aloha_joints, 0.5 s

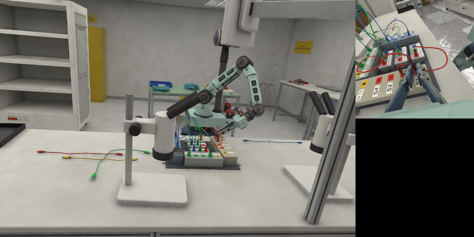R joints -67 39 -35 116 -25 67 139, 371 43 94, 0 -82 -57, -100 -1 0, 12. Torso joints 429. Base. Camera 1693 -372 606, -95 10 -31, 8 99 8
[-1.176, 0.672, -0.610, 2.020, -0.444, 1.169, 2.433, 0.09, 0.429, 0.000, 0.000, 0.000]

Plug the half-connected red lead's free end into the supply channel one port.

[-1.166, 0.702, -0.601, 2.017, -0.433, 1.143, 2.441, 0.00, 0.429, 0.000, 0.000, 0.000]
